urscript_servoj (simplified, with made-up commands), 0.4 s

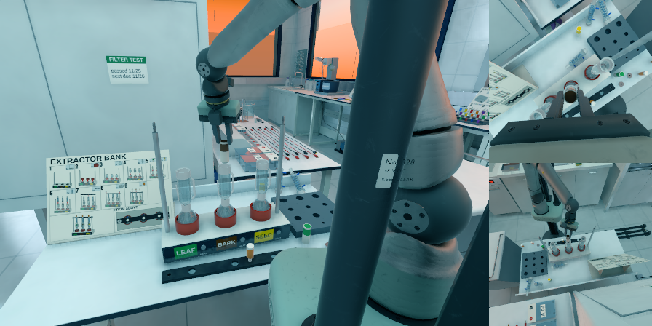R joints -40 17 9 104 -26 53 79, 429 331 368, 33 -9 -94, -26 -97 0, 26. Torso joints 568. Base. Camera -281 272 569, 93 0 -36, 0 -100 1
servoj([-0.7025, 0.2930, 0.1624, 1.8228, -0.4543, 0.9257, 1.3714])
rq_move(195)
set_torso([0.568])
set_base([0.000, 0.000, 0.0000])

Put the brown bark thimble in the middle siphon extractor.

servoj([-0.7030, 0.3067, 0.1607, 1.8412, -0.4569, 0.8937, 1.3837])
rq_move(219)
